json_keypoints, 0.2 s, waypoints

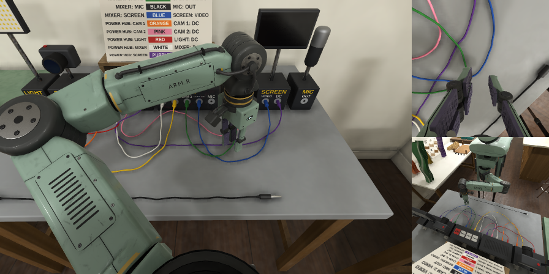R 616 -77 910, 3 -3 -100, -82 -58 -1, 26. Base. Head 0 46. Camera 237 0 1321, 70 0 -72, 0 -100 0
{"arm": {"points": [612.1, -73.3, 1030.0, 634.8, -64.2, 910.3, 597.5, -90.5, 909.9]}, "base": [0.0, 0.0, 0.000], "head": [-0.001, 0.801]}

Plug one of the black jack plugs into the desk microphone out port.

{"arm": {"points": [576.9, -100.0, 1030.0, 599.7, -95.2, 910.1, 558.8, -115.4, 910.2]}, "head": [-0.002, 0.799]}
